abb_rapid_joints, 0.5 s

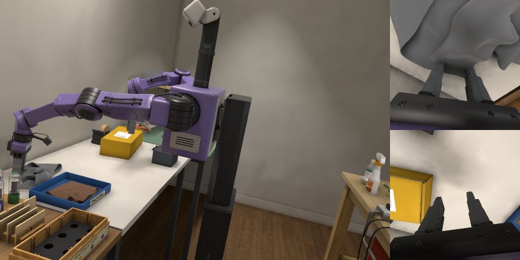R joints 116 56 66 131 -53 -94 68, 378 -170 181, 0 0 -100, -52 86 0, 44. L joints 90 7 42 35 -31 -72 64, 679 194 25, 8 3 -100, -41 91 0, 42. Torso joints 764. Base. Camera -146 1205 554, 15 -96 -22, -97 -19 17
T_ROB_R: MoveAbsJ [116.1,56.0,65.5,130.8,-52.6,-94.3,68.0], vmax, fine, tool0;
T_ROB_R: g_MoveTo 43.5;
T_ROB_L: MoveAbsJ [89.9,6.8,41.6,34.5,-30.9,-72.2,63.9], vmax, fine, tool0;
T_ROB_L: g_MoveTo 41.6;
Set_torso [764.0];
Set_base [0.0,0.0,0.0];

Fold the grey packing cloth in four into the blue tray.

T_ROB_R: MoveAbsJ [116.0,55.9,65.5,130.6,-52.6,-94.3,67.9], vmax, fine, tool0;
T_ROB_L: MoveAbsJ [86.1,4.7,42.1,28.0,-29.9,-73.1,61.7], vmax, fine, tool0;
